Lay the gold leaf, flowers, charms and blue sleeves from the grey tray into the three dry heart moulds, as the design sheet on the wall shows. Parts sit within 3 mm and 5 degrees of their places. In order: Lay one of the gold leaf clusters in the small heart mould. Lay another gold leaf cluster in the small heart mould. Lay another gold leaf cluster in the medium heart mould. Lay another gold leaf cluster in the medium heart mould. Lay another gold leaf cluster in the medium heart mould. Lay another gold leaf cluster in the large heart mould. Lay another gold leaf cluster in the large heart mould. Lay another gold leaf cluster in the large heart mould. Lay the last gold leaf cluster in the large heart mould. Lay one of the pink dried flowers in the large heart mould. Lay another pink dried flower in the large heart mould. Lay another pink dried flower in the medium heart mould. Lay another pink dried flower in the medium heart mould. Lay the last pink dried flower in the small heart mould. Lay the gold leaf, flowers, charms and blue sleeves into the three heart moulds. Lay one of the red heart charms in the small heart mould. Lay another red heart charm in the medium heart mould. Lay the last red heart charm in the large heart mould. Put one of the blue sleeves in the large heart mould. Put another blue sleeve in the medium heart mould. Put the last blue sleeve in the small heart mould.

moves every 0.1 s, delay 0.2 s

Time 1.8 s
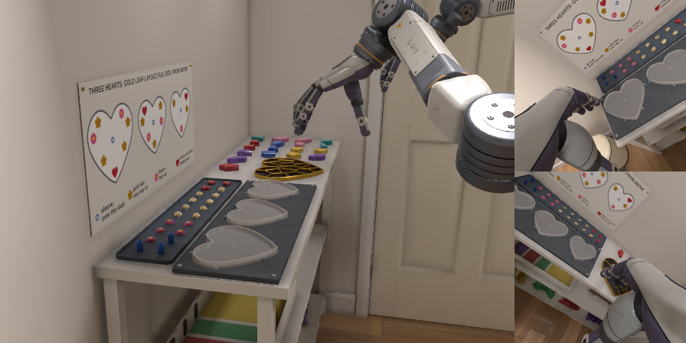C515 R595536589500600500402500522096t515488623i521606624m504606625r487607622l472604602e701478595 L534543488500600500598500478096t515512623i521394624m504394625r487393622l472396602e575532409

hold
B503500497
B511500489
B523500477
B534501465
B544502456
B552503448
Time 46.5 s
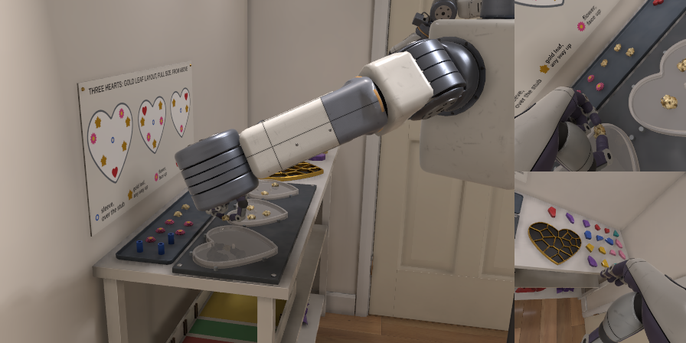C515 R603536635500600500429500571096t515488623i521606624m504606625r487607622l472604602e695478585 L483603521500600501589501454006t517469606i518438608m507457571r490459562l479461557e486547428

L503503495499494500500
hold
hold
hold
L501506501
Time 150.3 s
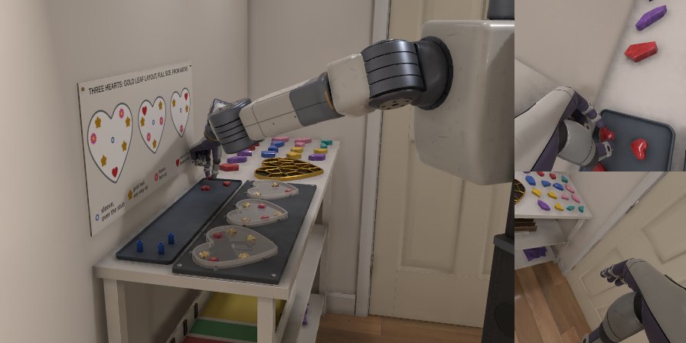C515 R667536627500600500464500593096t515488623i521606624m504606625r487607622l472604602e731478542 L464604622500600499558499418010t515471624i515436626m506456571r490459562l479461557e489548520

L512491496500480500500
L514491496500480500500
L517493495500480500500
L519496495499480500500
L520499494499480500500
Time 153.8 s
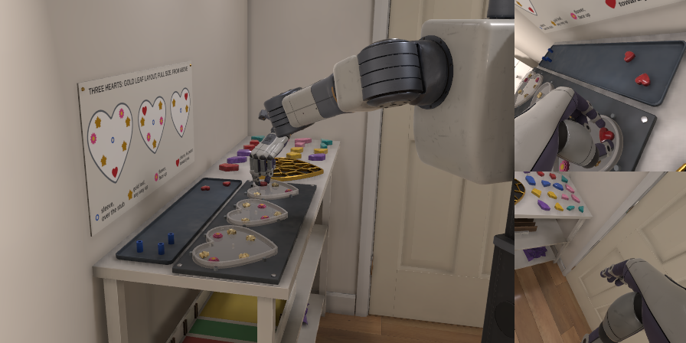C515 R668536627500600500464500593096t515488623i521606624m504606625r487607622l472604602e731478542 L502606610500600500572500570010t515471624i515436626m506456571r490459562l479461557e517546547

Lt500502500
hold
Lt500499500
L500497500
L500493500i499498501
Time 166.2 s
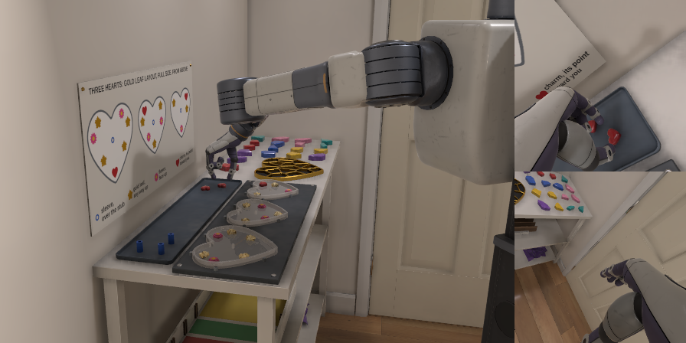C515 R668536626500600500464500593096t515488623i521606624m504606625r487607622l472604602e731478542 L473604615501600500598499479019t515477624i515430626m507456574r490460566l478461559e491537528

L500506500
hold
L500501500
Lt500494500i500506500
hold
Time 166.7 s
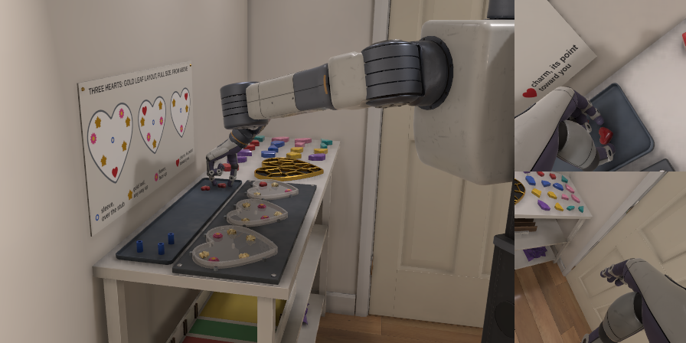C515 R668536626500600500464500593096t515488623i521606624m504606625r487607622l472604602e731478542 L473608615501600500598499478019t515477624i515430626m507456574r490460566l478461559e492539529

Li500507500
Lt500496500i501508499
Lt500496500i501508499
Lt500500499i500504499
Lt500498499i500505499m500500499r500500499l501500499
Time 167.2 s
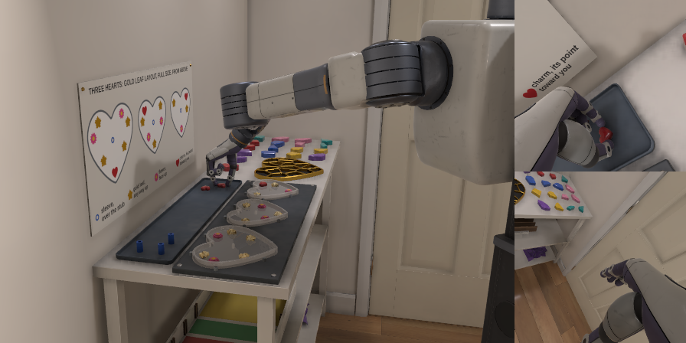C515 R668536626500600500464500593096t515488623i521606624m504606625r487607622l472604602e731478542 L473608615501600500598499478011t515472625i515435626m507456574r490460566l478461559e492539529

L500497500m500500498r500499498
L500492500t500496500m500500497l501500498
L500485499500503500500r500499498
L501480496500507500500
L502478486500512500500
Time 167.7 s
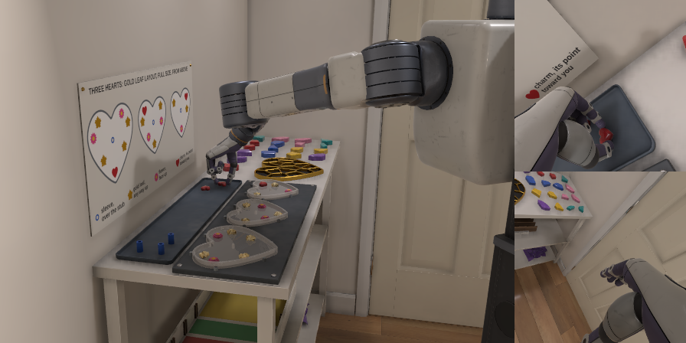C515 R668536627500600500464500593096t515488623i521606624m504606625r487607622l472604602e731478542 L473606615501600500597499477011t515472625i515437626m507456571r490459564l479461558e492539528

L504481475500517500500e473486466
L506487465500520500500t500498499i500503499r499500499l500499499
L508494458500520500500t500496500i501504500m499500504r500501503l500500503
L508499455500520500500r500501503l500500503
L508500455500520499500i500503501
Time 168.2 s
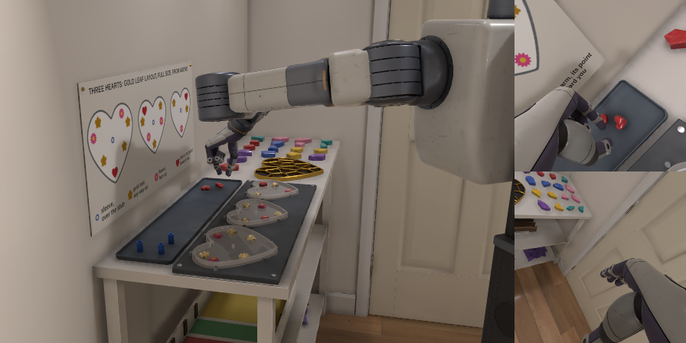C515 R667536627500600500464500593096t515488623i521606624m504606625r487607622l472604602e731478542 L475597604500600500588500452004t515468624i516441625m507456571r490459563l479460557e481533514

L509500455500520499500t500496500i500504500
L509501455500520499500t499496500i500505500e489488450
L506500470500513499500t500496500i501505499e494490467
Lt500496500
L500501500499501500500t500496500i500502500
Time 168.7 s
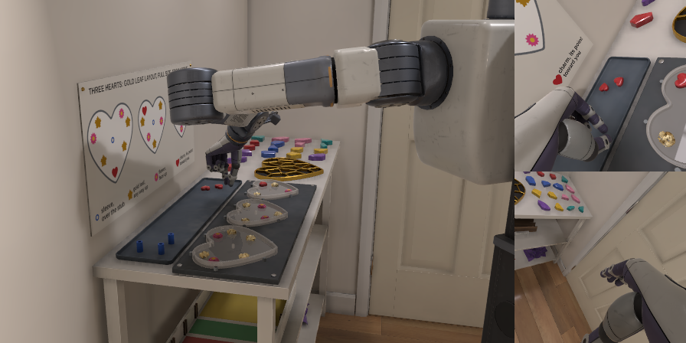C515 R667536626500600500464500593096t515488623i521606624m504606625r487607622l472604602e731478542 L480597580500600500565500424000t515462624i516447626m506456575r490460566l479461560e472529486

Lt500498500
Lt500497499i500503499m500500498r500500499l500500499
Lt501496499i501505499m500500497r500499498l500500498
Lr500500498
L499499503500498500500t500502500i500498501m500500499
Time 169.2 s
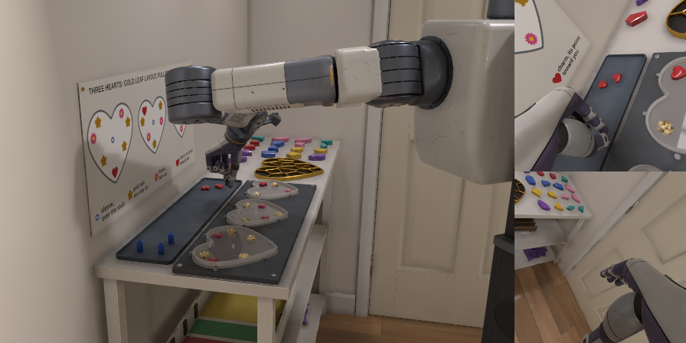C515 R667536627500600500464500593096t515488623i521606624m504606625r487607622l472604602e731478542 L480597579500600499564499423000t515460625i517448626m506456574r490460566l479461559e471528483

L498498508500495500500t500511500i499487501m500500501r500500501l500500501
L496498514500493500500t500516500i498483500m500500502r500500502
L494498520500491500500t500515500i498484499
L492499528500490500500i499490499
L490499535500490501500
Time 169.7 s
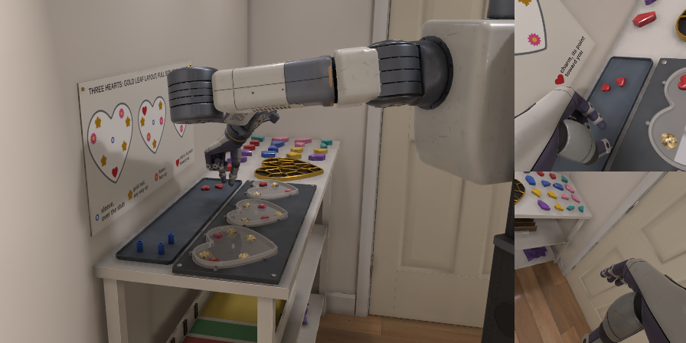C515 R668536626500600500464500593096t515488623i521606624m504606625r487607622l472604602e731478542 L479596583501600499570499428010t515471625i516436626m506456573r490460565l478461559e472529486

L488501541500490501500t500501500
L487504543501490501500e515505543
L489507539501490500500e517505541
L491509531501490500500e517507536
L494511520500492501500e514507525
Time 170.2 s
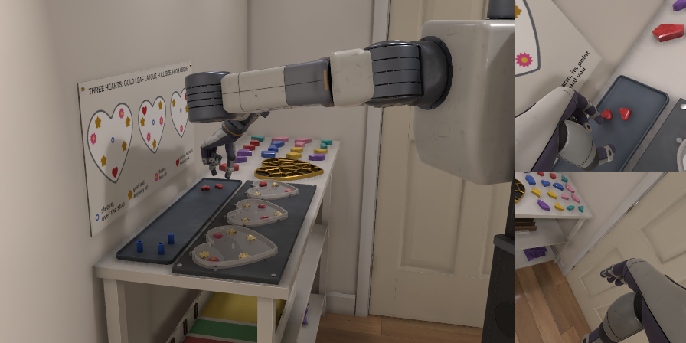C515 R667536627500600500464500593096t515488623i521606624m504606625r487607622l472604602e731478542 L473597603500600500582500442020t515477625i515429625m506456574r490460566l478461559e477532505

L496510513500494501500
L498505506
hold
hold
L500500500
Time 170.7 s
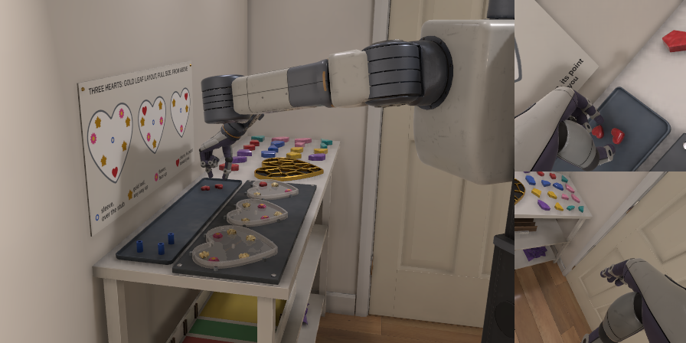C515 R668536627500600500464500593096t515488623i521606624m504606625r487607622l472604602e731478542 L470601611500600500587500451020t515477625i515429625m506456574r490460566l478461559e483535518

L500502501
L501508504
L503514505500501500500
L502515504
L501513502
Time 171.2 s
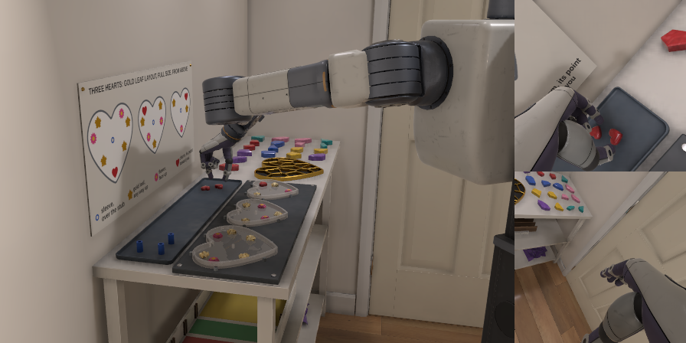C515 R668536626500600500464500593096t515488623i521606624m504606625r487607622l472604602e731478542 L471603612500600500587500451020t515477625i515429625m506456574r490460566l478461559e484535518

L500509501
L500505500
hold
L500501500
L500501500500500499500t500493500i500505500
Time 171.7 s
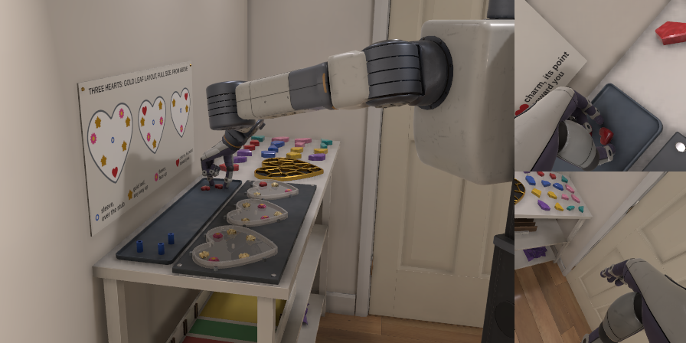C515 R667536627500600500464500593096t515488623i521606624m504606625r487607622l472604602e731478542 L471608613500600500587500451020t515477625i515429625m506456574r490460566l478461559e486538520

hold
Li500506500
Lt500495500i500507500
Lt500495500i500507500
Lt500495499i501508499
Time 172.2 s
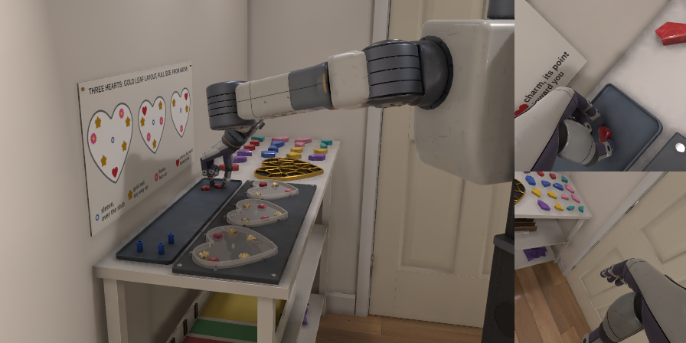C515 R668536626500600500464500593096t515488623i521606624m504606625r487607622l472604602e731478542 L471608613501600500587499451012t515471625i515431626m506456574r490460566l478461559e486538520

Lt500498499i501507498
Lt500497499i501507498m500500499r500500498l501500499
L500501499m500500498
L500497499i500505499m500500497r500500498l500500498
L501491499500501500500r500499498
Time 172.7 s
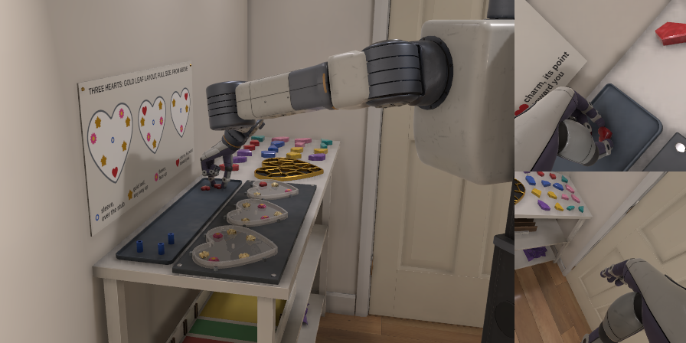C515 R668536626500600500464500593096t515488623i521606624m504606625r487607622l472604602e731478542 L471608613501600500587500451010t515470625i515434626m506456573r490460565l479461559e486538520

L501481498500504500500
L501476492500507500500
L504477477500513500500e480484469
L508483462500518500500e475484454
L511490451500520500500e476488444
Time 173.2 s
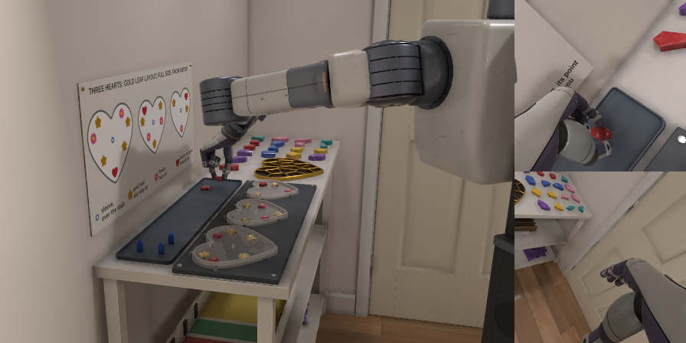C515 R668536627500600500464500593096t515488623i521606624m504606625r487607622l472604602e731478542 L472601610500600500583500444010t515470625i515435626m506456571r490459563l478461557e483535516

L512497445500520500500e480491439
L512500444500520499500e485489439
L513501444500520499500
L513500445500520499500
L513501444499520499500
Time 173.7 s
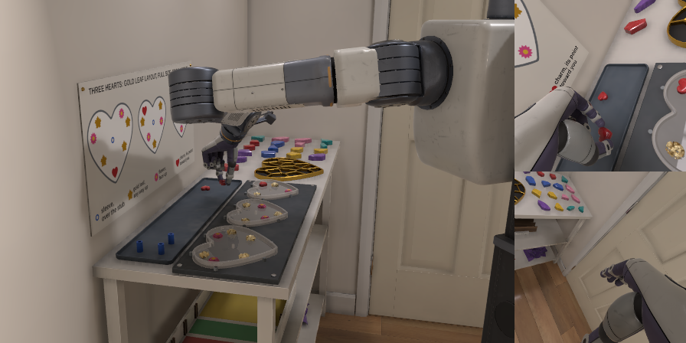C515 R667536627500600500464500593096t515488623i521606624m504606625r487607622l472604602e731478542 L478597584500600500558500418010t515470625i515435626m506456571r490459563l478461557e472529488

L512501444499520500500
L512502446500520500500
L511504451500520499500
L509506459500519499500
L506508470500516499500
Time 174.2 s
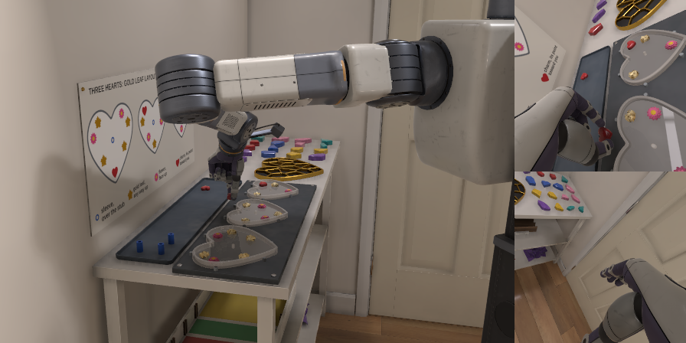C515 R667536626500600500464500593096t515488623i521606624m504606625r487607622l472604602e731478542 L484597555499600500525501403010t515470625i515435626m506456571r490459563l478461557e472522458

L504507481500511499500
L502505491500506500500
hold
hold
L500501500
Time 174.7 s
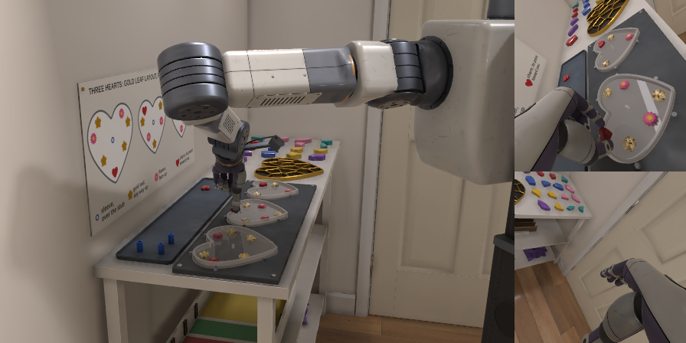C515 R667536627500600500464500593096t515488623i521606624m504606625r487607622l472604602e731478542 L487600544500600501504501400010t515470625i515435626m506456571r490459563l478461557e476518445

L500506500499500499500
L500511500
L500512500
L500510500
L501506499
L501503499t501497499i500503499
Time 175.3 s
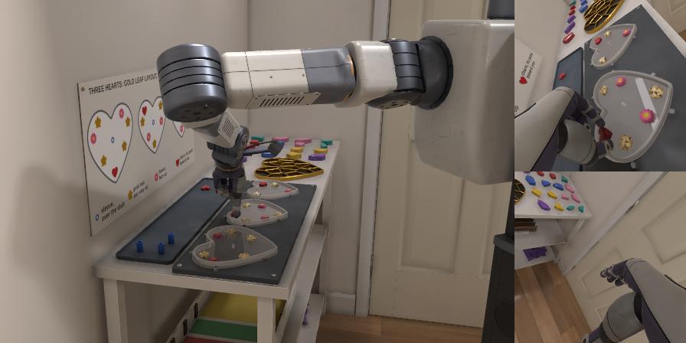C515 R667536627500600500464500593096t515488623i521606624m504606625r487607622l472604602e731478542 L487604544501600500504500400010t515470625i515435626m506456571r490459563l478461557e475519447

L501501499t500499500i500501500
Lt500501500i500499500
Lt500502500i500497500
Lt500502500
hold
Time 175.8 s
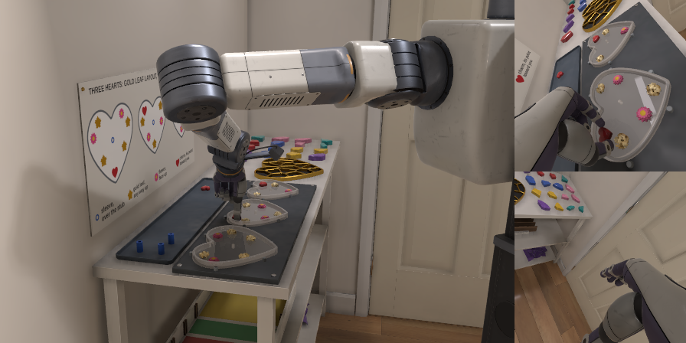C515 R668536627500600500464500593096t515488623i521606624m504606625r487607622l472604602e731478542 L488606543501600500504500400011t515471625i515434626m506456571r490459563l478461557e475519447

Li500501500m500500501r500500501l500500501
L500497500m500500502r500500502l500500502
L500493500t500500499
L500487500m500500502r500500502
L499484500t500499500m500500502r500501501
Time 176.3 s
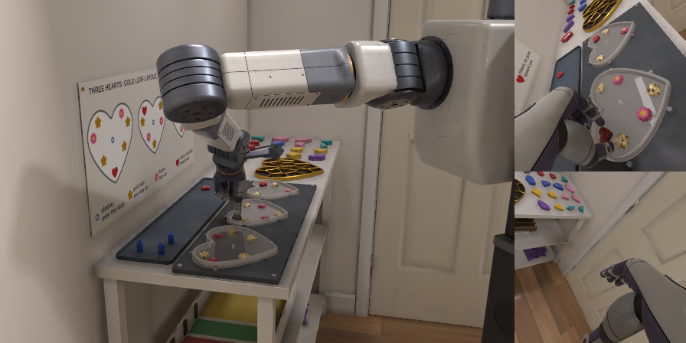C515 R667536627500600500464500593096t515488623i521606624m504606625r487607622l472604602e731478542 L488605543501600500504500400013t515473625i515433626m506456572r491459564l478461558e475519447

L497486500500501500500
L495490500r500501501l501500501
L496495500i500501500
hold
L499500500
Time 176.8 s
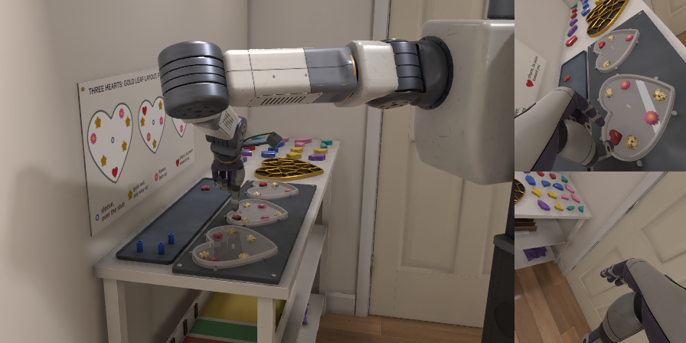C515 R668536627500600500464500593096t515488623i521606624m504606625r487607622l472604602e731478542 L486598543500600500503500400012t515472625i515433626m506457574r491460566l479461559e476517444

hold
L500500501500499500500t500505500i500496500
L500499502500496500500i500495500
L499499504500492501500
L498499506500487501500
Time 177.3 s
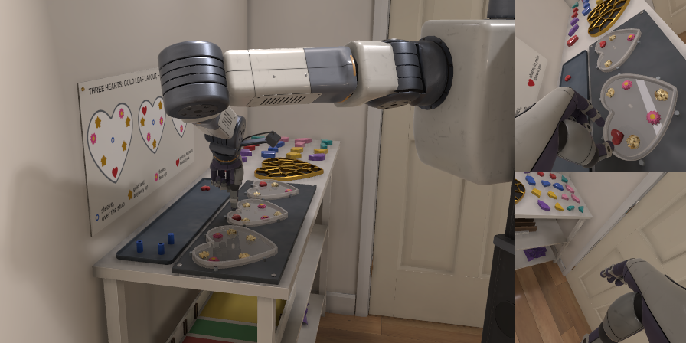C515 R668536627500600500464500593096t515488623i521606624m504606625r487607622l472604602e731478542 L486598543501600500505500400015t515474625i515432626m506456574r491460566l479461560e476517444

L497499508500483500500
L495498512500481500500
L494498516500481500500
L492499521500481500500
L491499525500481500500
